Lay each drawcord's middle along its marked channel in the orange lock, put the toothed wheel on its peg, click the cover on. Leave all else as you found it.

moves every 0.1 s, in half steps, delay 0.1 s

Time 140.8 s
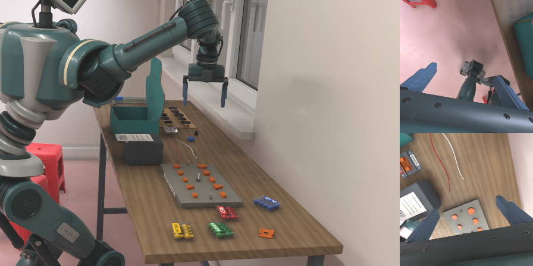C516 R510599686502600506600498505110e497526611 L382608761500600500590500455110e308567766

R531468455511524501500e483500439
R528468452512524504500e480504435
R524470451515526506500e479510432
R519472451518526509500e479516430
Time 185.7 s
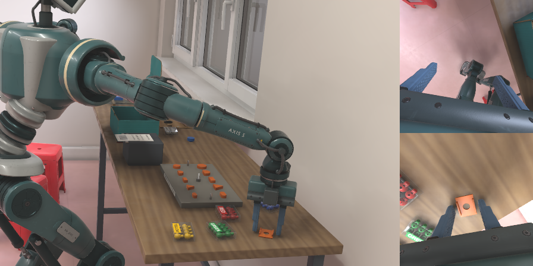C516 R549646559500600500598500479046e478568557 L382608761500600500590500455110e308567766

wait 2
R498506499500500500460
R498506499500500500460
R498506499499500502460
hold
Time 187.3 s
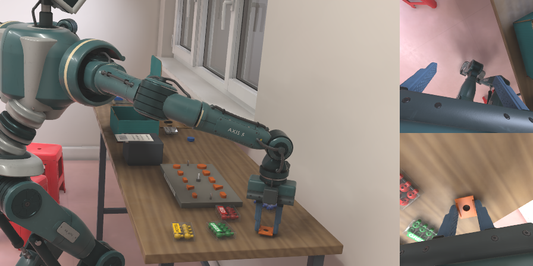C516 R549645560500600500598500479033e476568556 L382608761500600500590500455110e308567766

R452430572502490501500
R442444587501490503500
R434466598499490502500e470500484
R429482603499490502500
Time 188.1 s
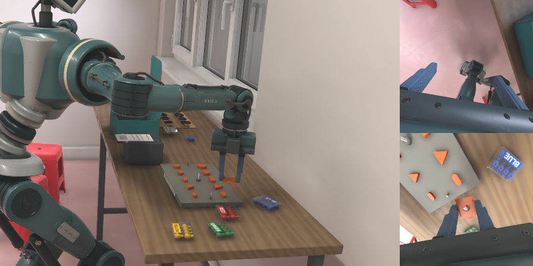C516 R527626593501600500600499491033e464566550 L382608761500600500590500455110e308567766

R426492604502492501500e528508515
R428492605502492501500e538508518
R428492605499490502500
R428492605499490502500
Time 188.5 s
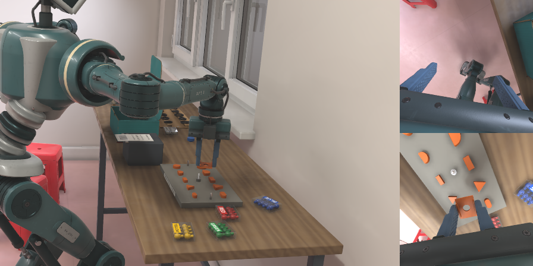C516 R512624614501600500600499497033e470567553 L382608761500600500590500455110e308567766

R426490604499490502500
R427490602502492501500
R431492604502492501500
R433494605500492500500
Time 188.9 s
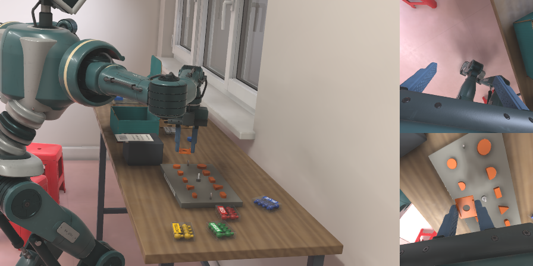C516 R494622639500600500600500505033e486567564 L382608761500600500590500456110e308567766

R434494606499490502500
R438494607500490500500e581500641
R442496609500492500500
R444496613500492500500
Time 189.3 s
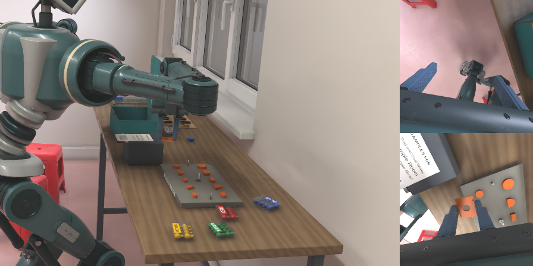C516 R480621661500600500599500512033e504569590 L382608761500600500590500455110e308567766

R446498614500492500500
R448500615502490501500
R449502616502490501500
R451504617502490501500e484496636
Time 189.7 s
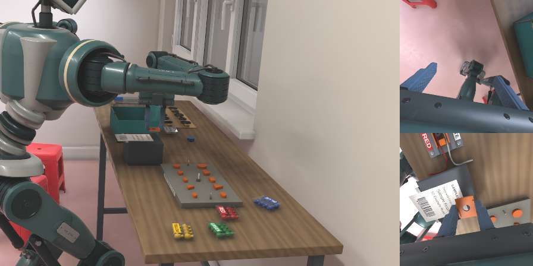C516 R468620685500600499598500518033e511569623 L382608761500600500590500455110e308567766

R455516614503492499500
R460532608503494499500
R474556583
R485570558502496501500
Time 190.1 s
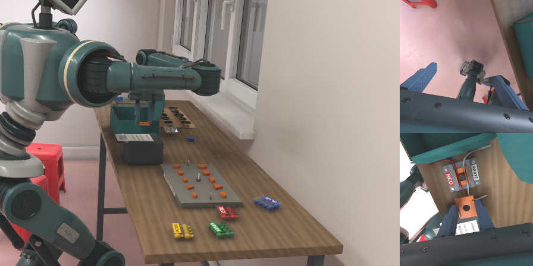C516 R459623705500600499597500523033e506570649 L382608761500600500590500455110e308568766

R496564532
R500544518
R501522507
hold
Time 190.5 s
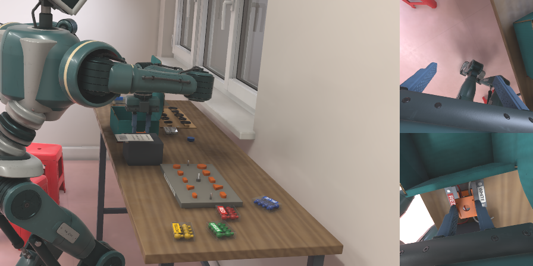C516 R456636716499600500597501525033e502577656 L382608761500600500590500455110e308568766

hold
hold
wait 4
R499510497
R500520496
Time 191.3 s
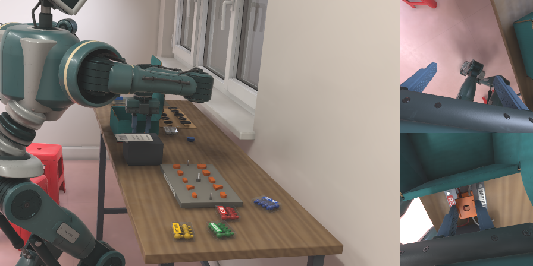C516 R456637717499600500597500525033e502578656 L382608761500600500590500456110e308568766

R501524498
R502520501
R500518500
R500516500
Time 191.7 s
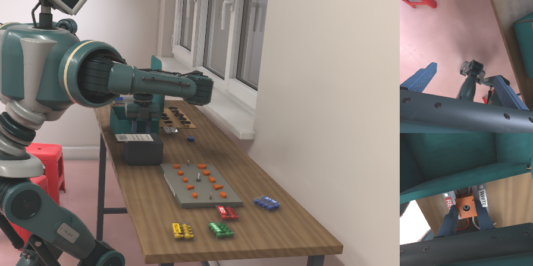C516 R456641716499600500597500525033e502580656 L382608761500600500590500456110e308568766

R500510500
hold
hold
R500510500
R500518500498500499500
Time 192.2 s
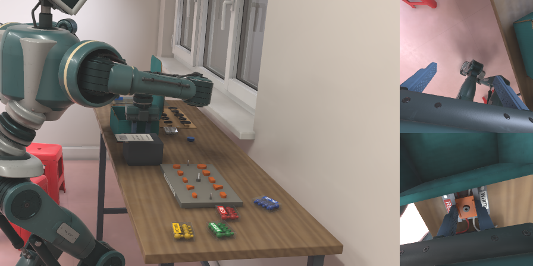C516 R456643716499600501597500525033e502581656 L382608761500600500590500455110e308568766

R500524500
R501530498
hold
hold
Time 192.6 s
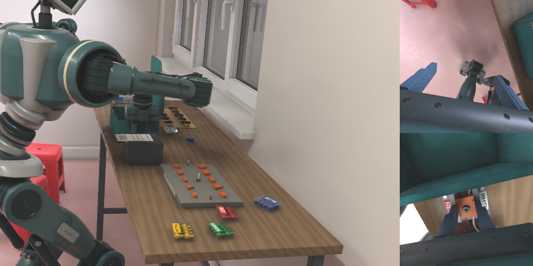C516 R456643716500600501597500525033e502581656 L382608760500600500590500455110e308568766

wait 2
R500520500
R498510499
R498502499
R498496499
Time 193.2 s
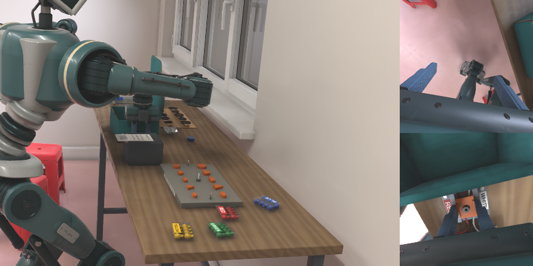C516 R456643716500600501597500525033e502581656 L382608761500600500590500456110e308568766

R498494499
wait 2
R498494499498500499517
Re498492504
hold
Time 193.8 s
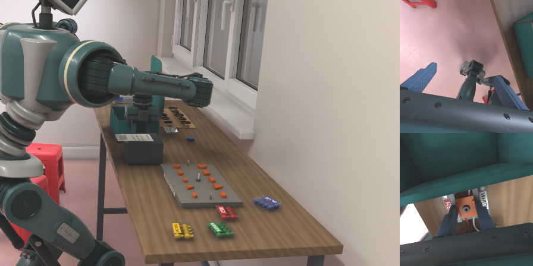C516 R456643716500600500597500525039e502581656 L382608761500600500590500456110e308568766

R502502501499502502500
R500494500
R500476500500500500500
R496452495500500500520
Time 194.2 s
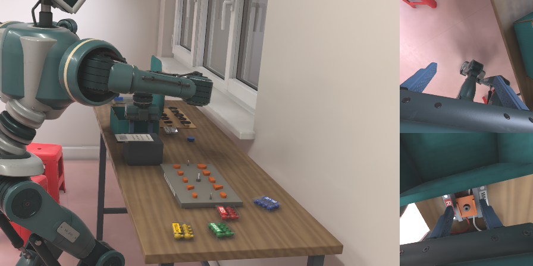C516 R456642716500600500597501525050e502580656 L382608761500600500590500455110e308567766

R489434492500500500500
R482426488e502460505
R478428486e503456504
R480442487e500466504
